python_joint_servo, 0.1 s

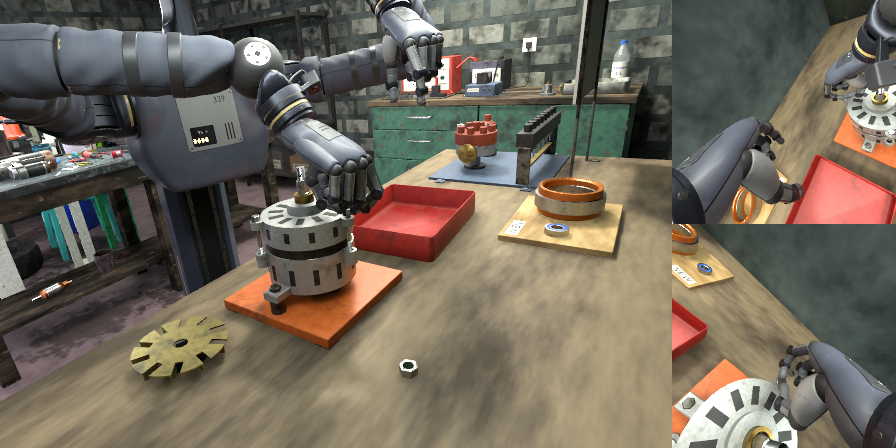R joints 107 26 -104 97 75 -59 55, 586 -24 143, 0 -1 -100, 92 39 -1, 0, tips 17 36 106, 24 56 108, 6 44 68, -9 40 60, -21 39 54. L joints 98 50 -65 113 79 -91 46, 512 179 274, 0 0 -100, -97 25 0, 45, tips 15 -6 125, 15 -87 125, 6 -44 74, -10 -40 66, -21 -39 60. Torso joints 609. Camera 1002 -344 345, -75 55 -37, 62 78 -9
right.servo_j([1.875, 0.461, -1.813, 1.699, 1.303, -1.026, 0.968])
right.gripper.move(0.000)
right.move_thumb(0.017, 0.036, 0.106)
right.move_index(0.024, 0.056, 0.108)
right.move_middle(0.006, 0.044, 0.068)
right.move_ring(-0.009, 0.040, 0.060)
right.move_little(-0.021, 0.039, 0.054)
left.servo_j([1.707, 0.880, -1.136, 1.964, 1.386, -1.596, 0.800])
left.gripper.move(0.045)
left.move_thumb(0.015, -0.006, 0.125)
left.move_index(0.015, -0.087, 0.125)
left.move_middle(0.006, -0.044, 0.074)
left.move_ring(-0.010, -0.040, 0.066)
left.move_little(-0.021, -0.039, 0.060)
torso.move(0.609)

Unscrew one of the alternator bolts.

right.servo_j([1.819, 0.517, -1.760, 1.635, 1.524, -0.891, 0.437])
right.move_thumb(0.019, 0.046, 0.100)
right.move_index(0.021, 0.045, 0.102)
right.move_middle(0.006, 0.043, 0.066)
right.move_ring(-0.010, 0.040, 0.058)
right.move_little(-0.021, 0.039, 0.053)
left.servo_j([1.707, 0.880, -1.137, 1.967, 1.385, -1.596, 0.803])
left.move_index(0.015, -0.088, 0.125)
left.move_ring(-0.010, -0.041, 0.066)
